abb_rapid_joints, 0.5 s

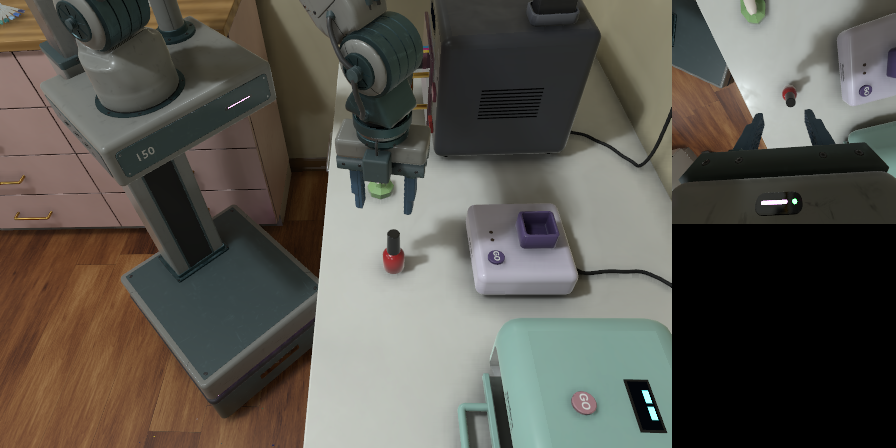R joints -17 37 -7 99 6 44 64, 577 112 151, 0 0 -100, 84 55 0, 57. Torso joints 548. Camera 921 -226 660, -53 39 -75, 66 74 -9
MoveAbsJ [-17.5,37.0,-7.1,99.3,6.0,43.9,64.5], vmax, fine, tool0;
g_MoveTo 57.0;
Set_torso [547.9];

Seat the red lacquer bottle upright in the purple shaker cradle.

MoveAbsJ [-18.9,40.5,-8.2,98.1,7.8,41.7,69.7], vmax, fine, tool0;
g_MoveTo 54.0;
